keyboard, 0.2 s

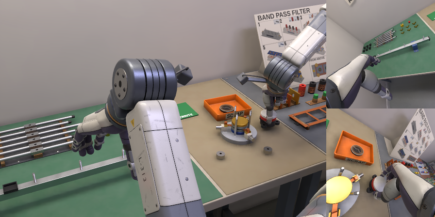R 332 619 1021, 8 100 -1, 16 0 99, 29, tips 15 15 124, 15 75 125, 7 44 64, -10 41 57, -22 40 52. L -91 424 545, 0 100 0, 72 0 -70, 96, tips 15 12 123, 21 -106 124, 4 -106 125, -13 -107 122, -28 -104 102. Base. Camera 665, 0 50 86, 100 1 0

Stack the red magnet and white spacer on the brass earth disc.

R> a13 r27 s6 x15 middle 0 1 -1
